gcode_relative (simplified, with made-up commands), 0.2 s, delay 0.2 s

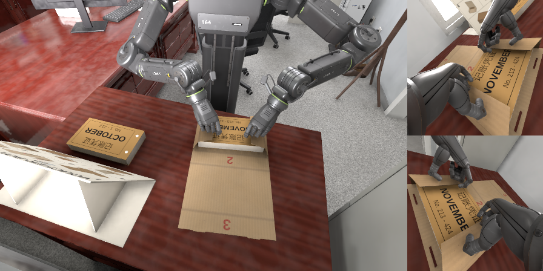R 488 17 866, -17 16 -97, 83 56 -6, 29, tips 14 11 91, 13 68 91, 5 37 63, -8 34 56, -18 33 50. L 484 144 866, -15 -17 -97, -86 51 4, 27, tips 13 -12 90, 13 -67 91, 5 -36 62, -8 -34 56, -18 -33 50. Base. Camera 977 53 1399, -64 -9 -76, -15 99 1

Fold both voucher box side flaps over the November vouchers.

T1 G91 G1 X0.6 Y-14.6 Z4.1 A0.0 B0.0 C0.0 S27.4
T2 G91 G1 X-0.9 Y15.5 Z3.3 A0.0 B0.0 C0.0 S27.2
T2 M100 (thumb) -0.9 0.8 0.6
T2 M100 (middle) 0.0 -1.3 0.2
